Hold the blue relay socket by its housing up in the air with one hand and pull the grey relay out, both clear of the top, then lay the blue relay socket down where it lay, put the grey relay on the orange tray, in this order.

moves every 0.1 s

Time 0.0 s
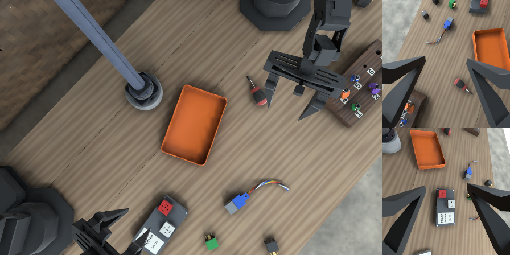C583 R467672220560570539575466444066 L545666278484578440412516545066

R502494500500500498500 L500493498498500500500
R505495500501501499500 L500496493499501501500
R509496501503502500500 L499501484500503501500
R515497502506503502500 L499507471502506502500
R521496503508504503500 L499512457503509504500
R526496505510504504500 L497519446503511506500
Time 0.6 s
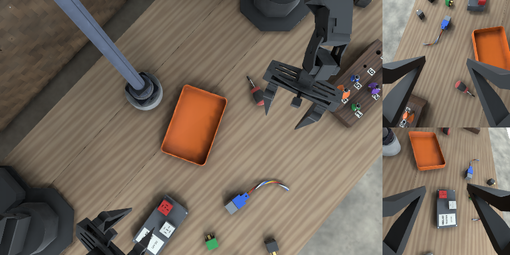C583 R470674220559570540575471440066 L544670273479580444415514551066

R529498506512505505500 L495525438502513508500
R533499508514506506500 L493529433500514509500
R538499508515506506500 L493531431498515510500
R540499508513506506500 L494532431495515511500
R541499508511504505500 L494533432493515511500
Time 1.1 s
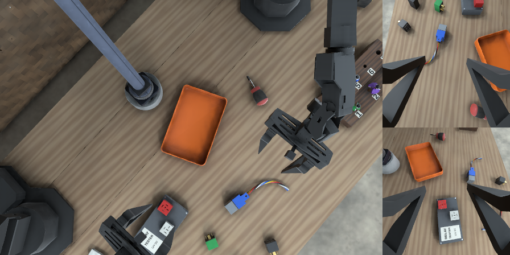C583 R480676222555569547572488432066 L541683252462580453426504567066

R538499508509503503500 L493534437492513510500
R534498507506501501500 L490535444492511509500
R529496506504501500500 L489532455494508507500
R524495505503500499500 L490527466496505505500
R518494504 L492516476
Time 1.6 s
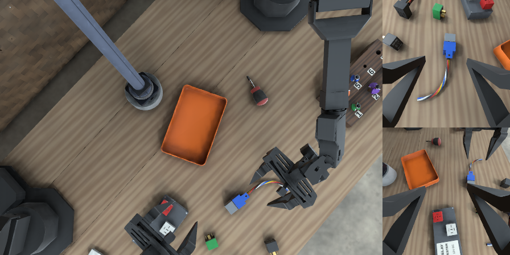C583 R492679224552568551570500429066 L538703231445572457438500578066

R513493503 L494504485
hold
hold
hold
L497489494
L491494494496501500500
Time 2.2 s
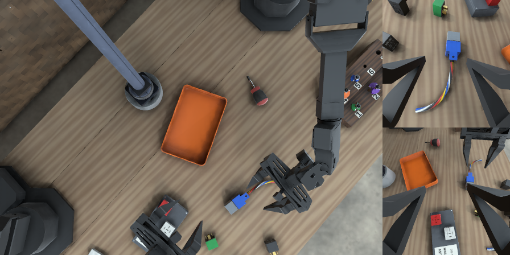C583 R494680224552568552570501429066 L537707228444571457438499579066

L483501495495501499500
L474510494494502499500
L469517493494501499500
L472518492495501499500
L479513491496500499480
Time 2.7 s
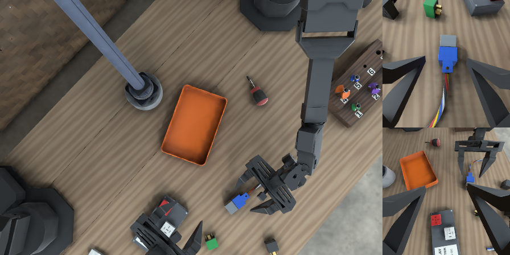C583 R494680224552568552570501429066 L528713226445570454440505580066

L487506492
L493499493497500500460
L496494493496500500460
L497491493496500500460
L497490493497500500463
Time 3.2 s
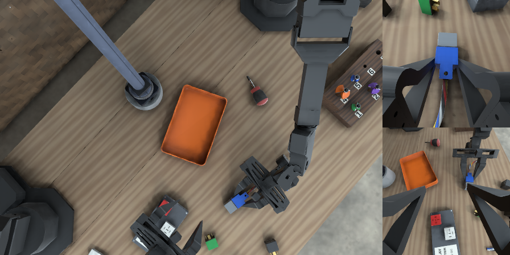C583 R494680224552568552570501429066 L526717225445570453440506579030

hold
hold
R507488505 L497480496496500500500
R510486508500499497500 L496468497495499501500
R514485513500499496500 L495451502494497501500
R517485516 L492434508493495502500
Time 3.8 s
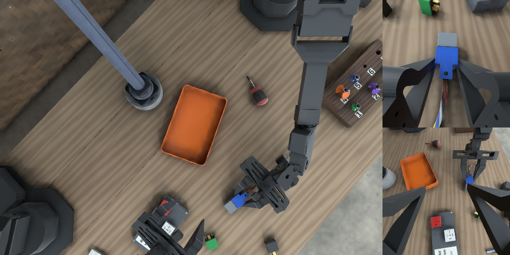C583 R495679225552567552571500429066 L526716226446570453439506579029

R520487519500499496500 L486425517493494502500
R522488521 L481426526495493502500
R522490521 L476435535497494503500
R522493520 L474444540499495503500
R519495517 L475455539499496503500
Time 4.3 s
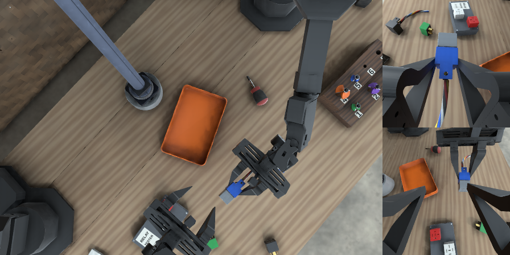C583 R502678232552567553571499430066 L520695236448568448432504573029

R516496514500500498500 L478465533499497502500
R512495510 L485473522
hold
hold
hold
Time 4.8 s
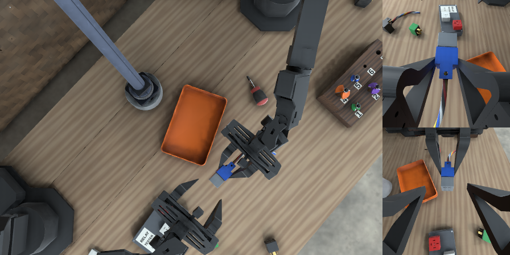C583 R505680235552567553571500430066 L515690245449568448430502572029

hold
R508498504502501497483
R511506507503503497500
R514517511503504497500
R513525513503505498500
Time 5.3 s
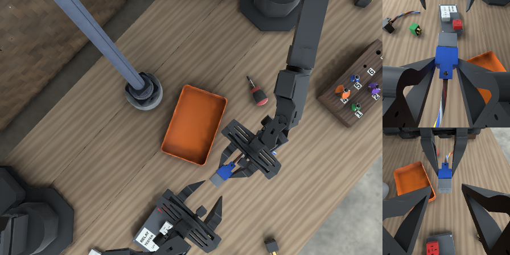C583 R508682236554566552570500428049 L515690245449568448430502571029

R511526513503504499500
R509521510502504499495
R507511507
R505504505501502499460
R503499505501500498460
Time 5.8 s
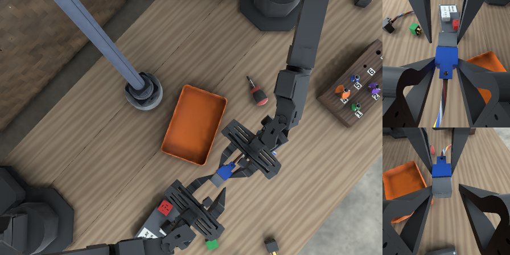C583 R511691240557565551566501425035 L515690245449568448430502571029

R502497503501500498465
hold
R502496500
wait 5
R503494491499502499500 L507488499498499500500
R504493482 L518493498499498499500
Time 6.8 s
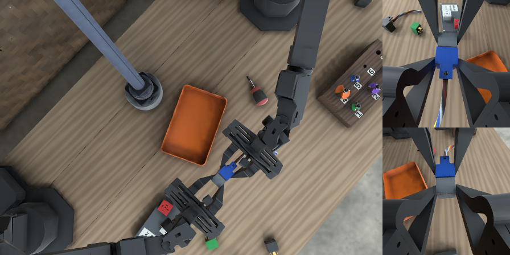C583 R511692240557564552567501426027 L516691245449569448430502571029

R505494476499496499500 L524496498500499498500
R505495471498492499500 L528497497500500498500
R506495470498499498500 L530497495499498497500
R505495470498512498500 L530498495499494497500
R505496471497522498500 L529499495499491498500
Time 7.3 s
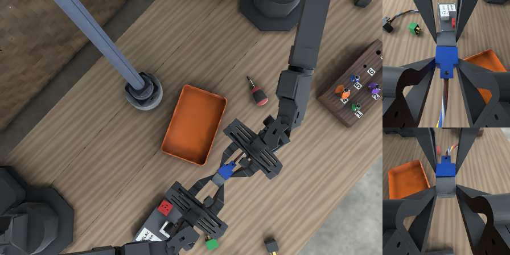C583 R511691240553564556572501430027 L516690246448569449431502573029

R503495472498526498500 L526499496500490498500
R502494472498515498500 L524498498500493499500
R502493472499500498500 L523496498499498498500
R503492471500488499500 L523495497499501499500
R504493470500484499500 L525495496499502499500
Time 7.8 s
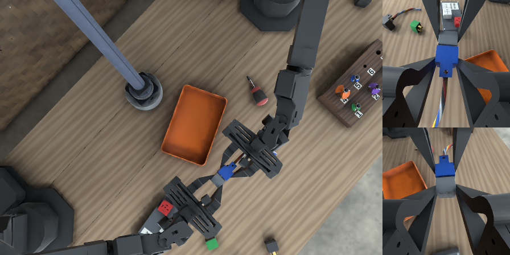C583 R510692240557565551566501425027 L516691246450569449430502571029

R506494470499496498500 L528496495499498499500
R505495471498511498500 L528498495499494498500
R504496473497523498500 L527500496500491498500
R502495474498526498500 L525500497500490498500
R501494474498515498500 L523498498500494499500
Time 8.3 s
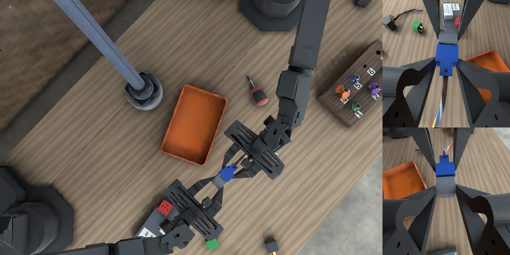C583 R510692239559565548563501422027 L517691245450569448429502570029

R502492474499501498500 L523496498499497499500
R503491473500496498500 L523495497499498499500
hold
L527496496
hold
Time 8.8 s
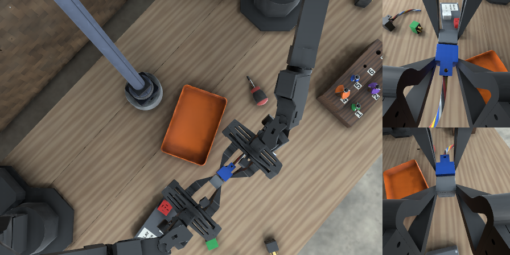C583 R509692239557564551566501425027 L516691245449569448429502571029

R507493473498503498500 L528497496499497498500
R506493472499497498500 L528497496499499498500
R505493471499492499500 L528497496499500498500
R506493470499499498500 L529497495500498498500
R506494471498511498500 L529499495500494498500
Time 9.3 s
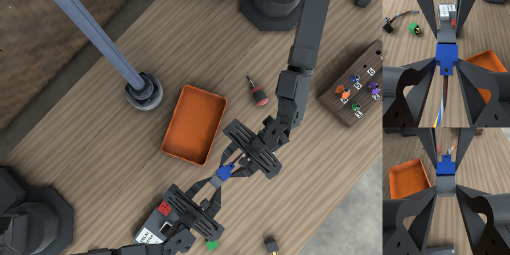C583 R509691239552564557573502431027 L515690246448569449432502573029

R505495472497522498500 L529500496500491498500
R503495473497527498500 L527500496500490498500
R501494473498515498500 L525499498500493499500
R502493473499500498500 L524497498499497499500
R503492472500488498500 L524495498499500499500
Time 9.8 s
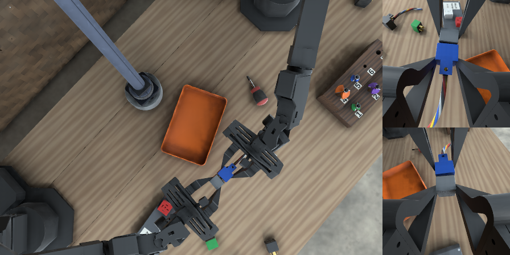C583 R509692238560565546561500420027 L516692245451569448429502570029

R505492472499484498500 L526496497499501498500
R506492471499496498500 L528497496500498498500
R506493472498509498500 L529498495500495498500
R505495473498514498500 L529500496500494498500
R504494473498513498500
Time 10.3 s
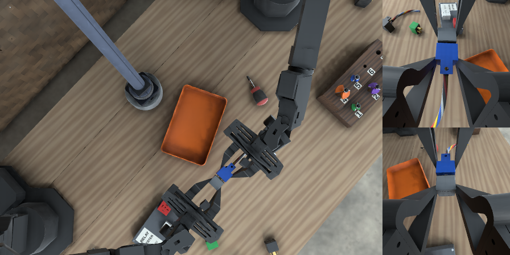C583 R509692238555564554569501428027 L516691245449569449431503572029

hold
hold
R502494473499515498500 L525499498500492499500
R502494473498520498500 L525499498500491499500
R501493473498513498500 L525498498500493499500
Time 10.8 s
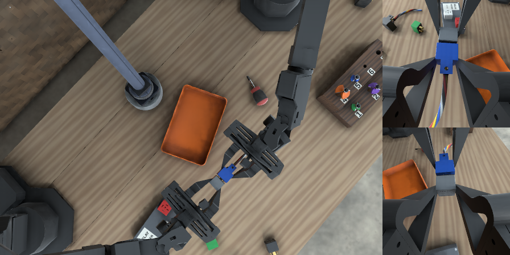C583 R509692238559565548563501422027 L517691245450569447429502570029

R502492472499500498500 L524496498500497499500
R503491471500488499500 L525495498500500499500
R504491470500484499500 L527495497499502498500
R506492470499495498500 L529497496499499498500
R506494470498509498500 L529498495499495498500
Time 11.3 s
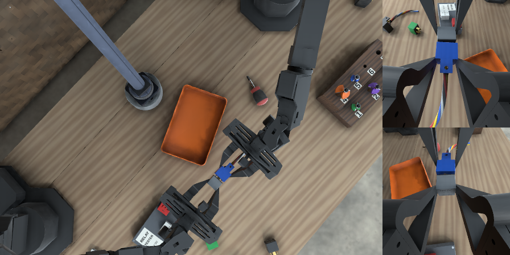C583 R508692238552564556572502430027 L515691246448569449432502573029

R506495471497515497500 L530500496500493498500
hold
hold
hold
R501493473499514498500 L524498498500493499500
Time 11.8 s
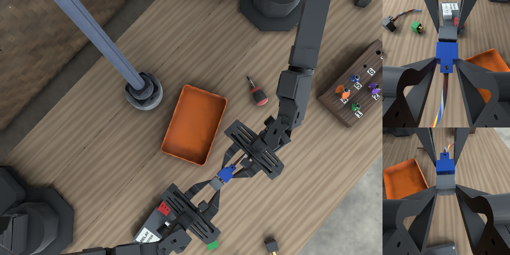C583 R508692237557564552567500426027 L517691245450569448430503572029

R501493473499519498500 L523498498500491499500
R501493473498512498500 L523498498500493499500
R502492473499499498500 L523496499500498499500
R503491473499488499500 L524495498500501499500
R505491471499485499500 L526495497499502499500
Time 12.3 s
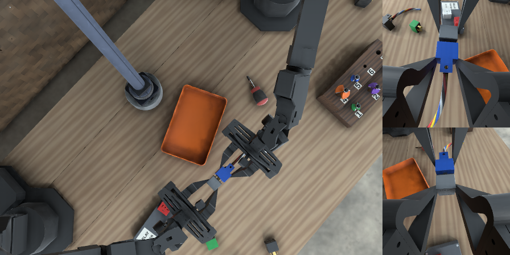C583 R507692237557565551566501425027 L515691246449569449430502572029

R507492471499496498500 L529496495499498499500
R506494473499509498500 L528497495500494499500
R506491487499512497500
R501490501500508497500 L500495499499497500500
L497493500498499500500
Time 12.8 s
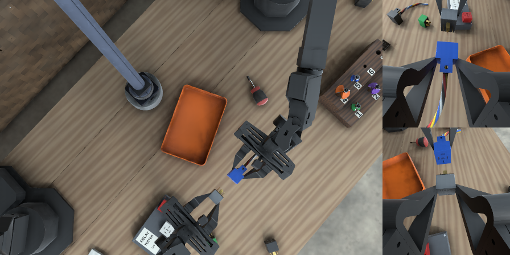C583 R508694229557566548564500423027 L523692245452571448428502569029

R501486503
hold
hold
R498486511500499497500 L501491488496501500500
R495486522500498498500 L505493477495502500500
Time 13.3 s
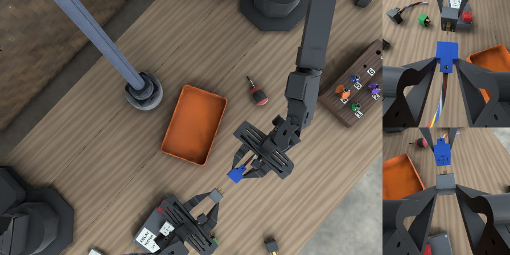C583 R508694230558566547563500422027 L523693244452571448428503569029

R490487537499496498500 L510501462494504499500
R486488549499495498500 L515511452494506499500
R483490557499494498500 L516526453496507499500
R483491562499494498500 L513538460499508499500
R484494564499494498500 L508540471501507499500
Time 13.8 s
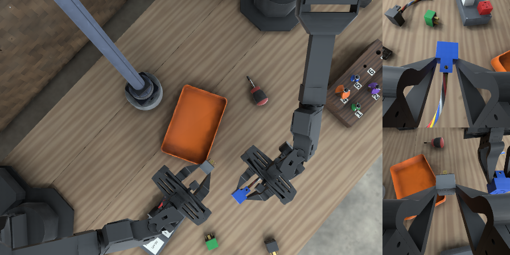C583 R503694247554568550567500426027 L527703231450571450434506575029

R487497564498494497500 L504535480501505500500
R491504562498494498500 L502524486501503500500
R497512557498496499500 L502515490
R504515546499498500500 L502504491499500501500
R509513534
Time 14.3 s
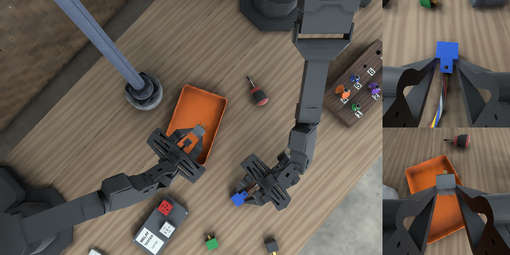C583 R498701271549571551572499431027 L527716228447573456438503578029

R511506520
R510498511501501498500
hold
hold
L503495495498500500515
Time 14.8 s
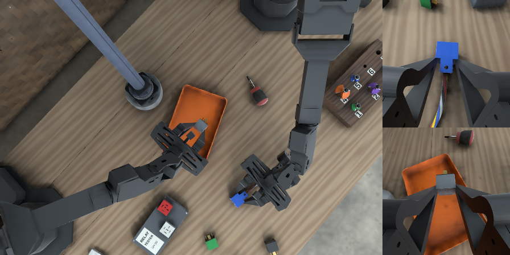C583 R500704273549571550572499431027 L527716227447573456438502578029

hold
hold
hold
R505491505 L503489495498500500522
R505500505 L506481497
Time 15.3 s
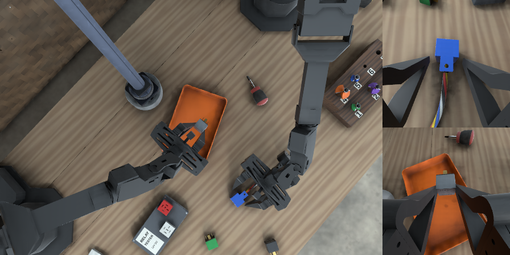C583 R500704273549571550572499431027 L528718228447573457439502579057

R505510505502499498500 L509470501497500500500
R504517506 L515455504
R502520505 L520440508
R501519503 L524433511
R500516502501502499500 L526433514
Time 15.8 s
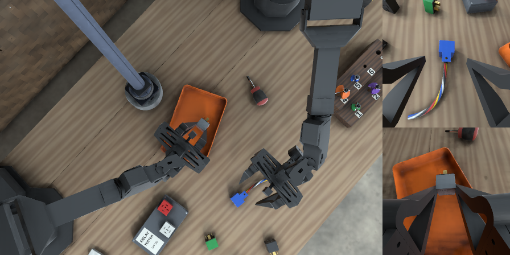C583 R501711274549570551573498432027 L532709231447573458439501579066

R499510502 L525440515
L521448514497499500500
L515461510
L508471505
hold
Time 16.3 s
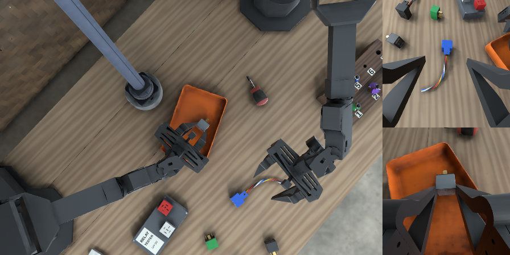C583 R501715274550570550572498431027 L539696236447573457438501579066

hold
R500499503
R500501503
R500501503
R500499503501500500515
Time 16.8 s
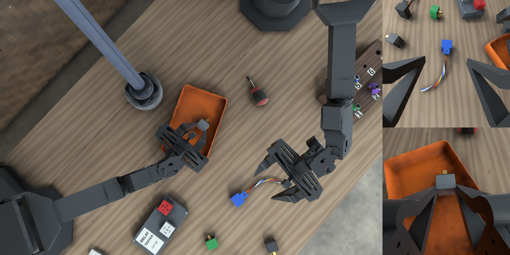C583 R501716274551570550572498431027 L539696236447573458438501579066

hold
hold
R501495503500499499500
R501493503501499499512
R499485501
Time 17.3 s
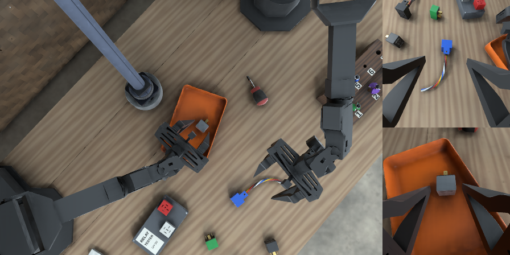C583 R500717274550571550572498431054 L539696236447573458438501579066

R497474499502499499500
R494460495503499498500
R492446490
R489440485
R486441481
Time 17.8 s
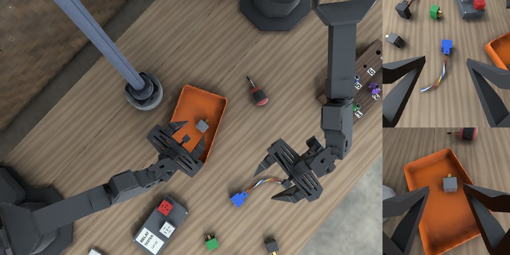C583 R496705272548570552572502431054 L539696236447573458438501579066

R486446481499500496500
R487455483
R492467487498500497500
hold
hold
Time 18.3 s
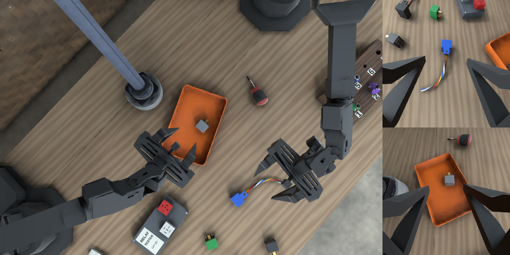C583 R492695267549571551573499431054 L539696236447573458438501579066

hold
hold
hold
hold
hold
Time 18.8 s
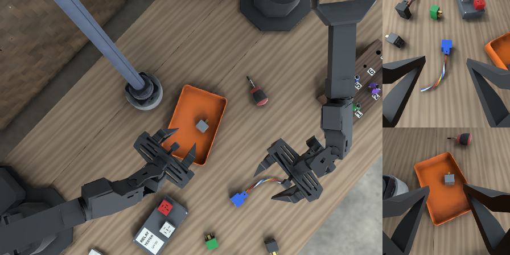C583 R491695267548572550573499431054 L539696236447573458438501579066

hold
hold
R502487499
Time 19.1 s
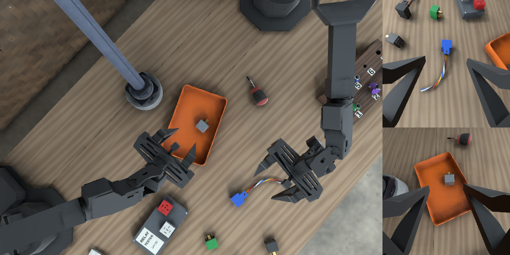C583 R491695267548572550573499431054 L539696236447573458438501579066

done
